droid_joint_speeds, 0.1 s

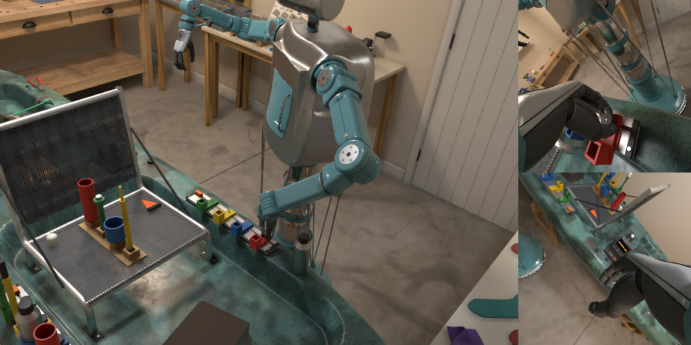R joints 18 71 5 104 85 -97 -25, 362 -459 308, -23 -20 -95, 73 61 -31, 44, tips 15 17 125, 23 76 125, 7 76 126. L joints 28 76 -73 104 111 -43 -96, 238 322 31, 0 0 -100, 13 99 0, 20, tips 15 -29 124, 24 -63 125, 7 -65 125. Torso joints 467. Base. Camera 662 1452 1066, -27 -79 -55, -96 28 6

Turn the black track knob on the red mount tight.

[-0.02, 0.00, 0.02, 0.00, 0.00, 0.00, 0.00, 0.55, 0.000, 0.000, 0.000, 0.000, 0.000, 0.000, 0.000, 0.000, 0.000, 0.38, -0.51, -0.02, -0.29, -0.52, -1.39, -1.06, 0.95, -0.002, -0.010, 0.000, 0.000, 0.000, 0.000, 0.000, 0.000, 0.000, 0.000, 0.000, 0.000, 0.00]
